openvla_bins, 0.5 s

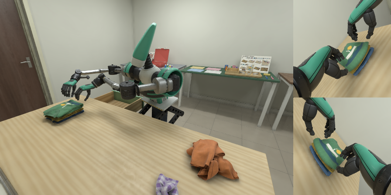R -612 -17 1084, -10 99 -1, -2 -1 -100, 35, tips 15 22 124, 21 72 125, 4 72 125, -12 73 121, -28 75 109. L -490 9 1021, -32 94 13, 82 21 53, 36, tips 15 -21 124, 21 -72 126, 4 -72 125, -12 -73 122, -28 -74 110. Base. Camera 1286, -1 -92 -38

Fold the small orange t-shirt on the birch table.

143 97 115 138 143 121 95 128 128 128 128 128 128 128 128 128 128 128 128 128 128 128 146 105 94 140 133 120 96 128 128 128 128 128 128 128 128 128 128 128 128 128 128 128 128 128 128
